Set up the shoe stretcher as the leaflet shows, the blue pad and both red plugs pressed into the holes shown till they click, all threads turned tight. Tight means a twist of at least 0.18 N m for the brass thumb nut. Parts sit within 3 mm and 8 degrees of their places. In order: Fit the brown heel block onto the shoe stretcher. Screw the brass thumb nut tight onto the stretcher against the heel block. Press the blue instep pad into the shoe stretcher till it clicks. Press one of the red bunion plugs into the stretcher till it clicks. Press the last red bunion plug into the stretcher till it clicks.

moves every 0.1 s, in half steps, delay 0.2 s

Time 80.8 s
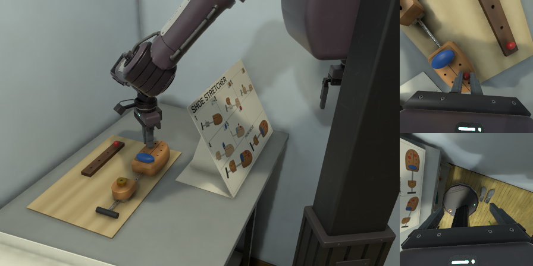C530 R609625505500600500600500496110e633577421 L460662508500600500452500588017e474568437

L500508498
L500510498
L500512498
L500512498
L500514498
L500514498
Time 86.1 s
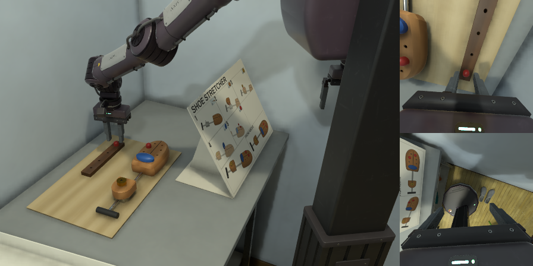C530 R609625505500600500600500496110e633577421 L431669522500600500402500521034e474564467

L503506497
hold
hold
hold
hold
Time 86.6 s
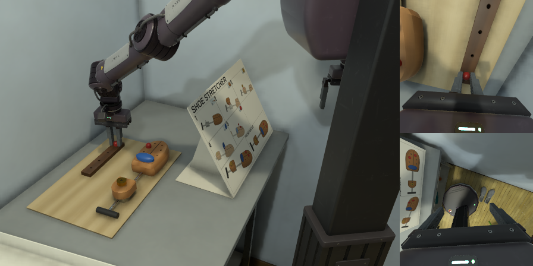C530 R609625505500600500600500496110e633577421 L431672522500600500402500520017e475562471

hold
hold
hold
L505496497
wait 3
L502484499
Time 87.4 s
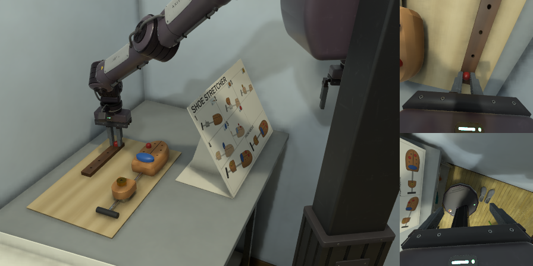C530 R609625505500600500600499496110e633577421 L431672522500600500402500520017e475562471

L504466499
L507442496
L514424493
L541434486
L569458479500500500500
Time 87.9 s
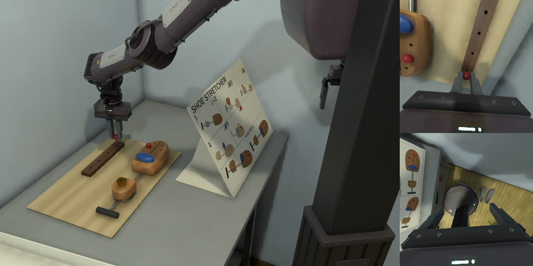C530 R609625505501600500600499496110e633577421 L432661522500600500402500520017e473565461

L594482472
L605496469e543538443
L611506469
L607510470
L589514473
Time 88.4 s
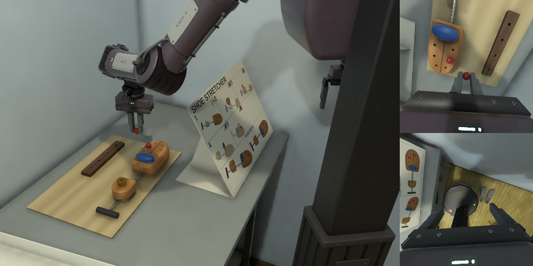C530 R609625505500600500600500496110e632577421 L453656516499600500402499520017e479573446

L569518480
L540514488
L518506494
hold
hold
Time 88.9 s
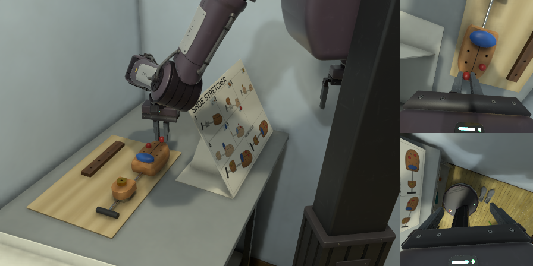C530 R609625505500600500600499496110e633577421 L472659510500600500402500520017e488578436

hold
hold
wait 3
L500500500
hold
hold
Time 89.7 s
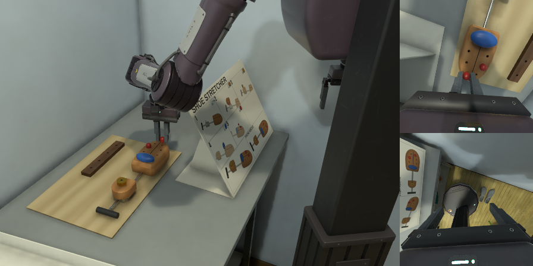C530 R609625505500600500600499496110e633577421 L471660511500600500402500520017e488578436

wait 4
L500504500
L498508500
L500508500
L502506499
L502506499
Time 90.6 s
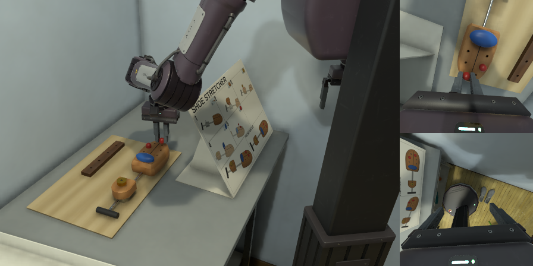C530 R609625505500600500600500496110e633577421 L471661511500600500402500520017e488577436

L500506498
hold
hold
hold
L500504498
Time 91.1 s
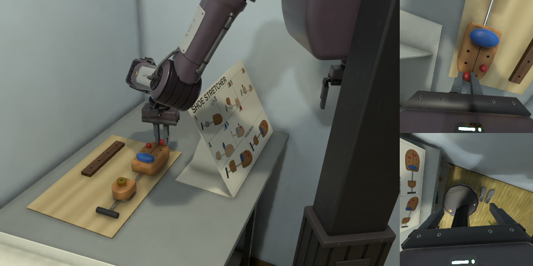C530 R609625505500600500600500496110e633577421 L471662511500600500402500520017e487577437

L500508498
L500510498
L500512498
L500512498
L500514498
L500516498
L500514498
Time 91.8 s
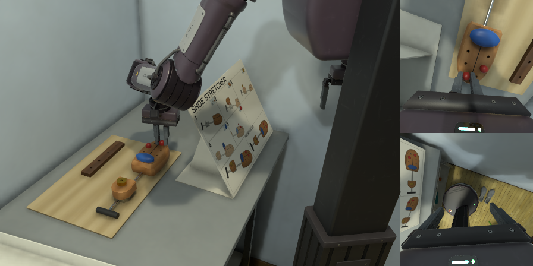C530 R610625505500600500600500496110e633577421 L471663511500600500402500520017e487577437

L500512498
L500514498
L500516498
hold
L501508496
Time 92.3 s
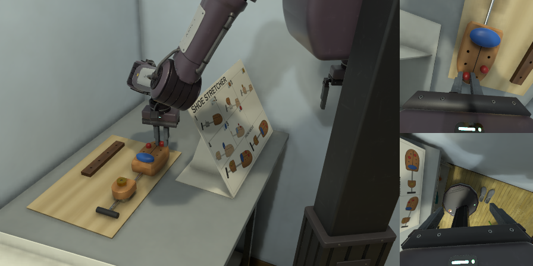C530 R610625505500600500600500496110e633577421 L471664511500600500402500520017e487577437

L501500496
L501496496
L501492496
hold
hold
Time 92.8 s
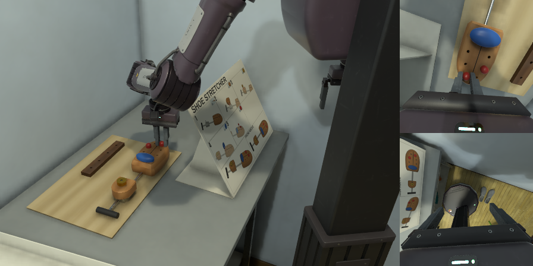C530 R609625505501600500600499496110e633577421 L471664511500600500402500520017e487577437

L502494499
hold
hold
L502498500500500500510
L502500499500500500509
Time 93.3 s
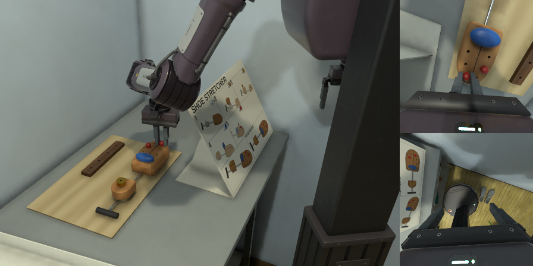C530 R609625505500600500600499496110e633577421 L471664511500600500402500520017e487577436

hold
hold
hold
hold
hold
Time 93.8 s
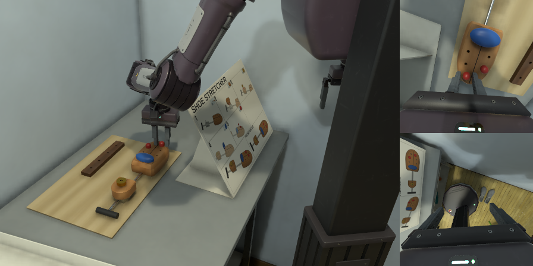C530 R609625505500600500600500496110e633577421 L471664511500600500402500520026e487577437

hold
L502486499
L502468499500500500540
L502440499500500500540
L501420502500500500540
L499428504501500502540e446470511
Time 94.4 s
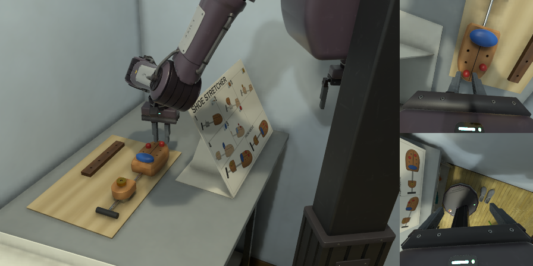C530 R609625505501600500600499496110e633577421 L471659511500600500402500520026e488577436

L500450498500500500540e406442503
L500462492498500500533e414440505
L501464496e432444509
L503466497499500498500e446450509
L505472497e465466508
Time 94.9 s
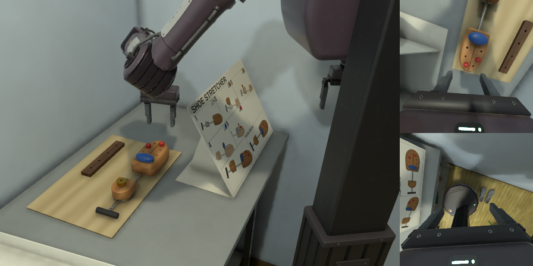C530 R609625505501600500600499496110e633577421 L471643511499600501402499520070e471566438

L505482497e482480506
hold
hold
hold
hold
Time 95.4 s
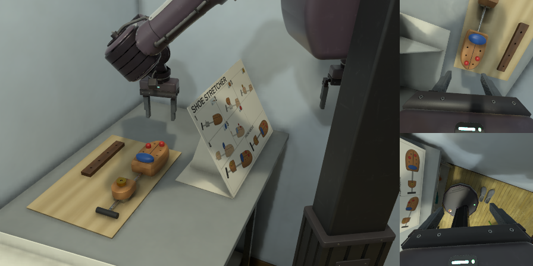C530 R609625505500600500600500496110e633577421 L471639511500600500402500520070e466561438

hold
hold
hold
hold
hold
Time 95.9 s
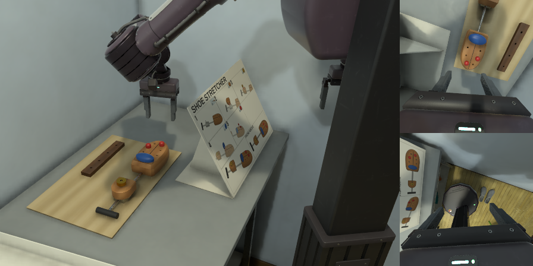C530 R609625505501600500600499496110e633577421 L471639511500600500402500520070e466561438

hold
hold
hold
hold
hold
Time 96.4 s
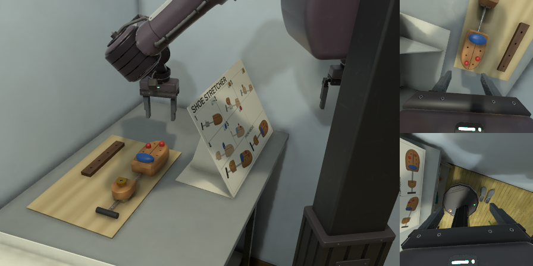C530 R609625505500600500600499496110e633577421 L471639511500600500402500520070e466561438

done
